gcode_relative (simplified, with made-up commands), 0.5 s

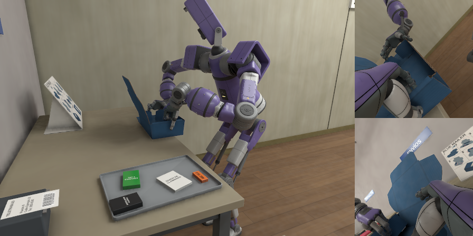R 354 -186 887, 29 94 -17, 91 -22 36, 96, tips 15 -19 119, 21 112 122, 4 113 122, -13 114 118. L 425 19 852, 20 -6 -98, 27 96 0, 32, tips 15 -25 124, 23 -73 125, 6 -71 125, -10 -41 60. Base. Camera 1020 979 1230, -53 -80 -29, -83 56 -1

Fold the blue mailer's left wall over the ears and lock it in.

T2 G91 G1 X1.1 Y4.6 Z-0.4 A0.0 B0.0 C0.0 S14.8
T2 M100 (thumb) 0.6 -5.0 -2.0
T2 M100 (index) -0.2 3.4 -0.7
T2 M100 (middle) -0.3 4.1 -1.4
T2 M100 (ring) 0.0 -1.0 -1.1
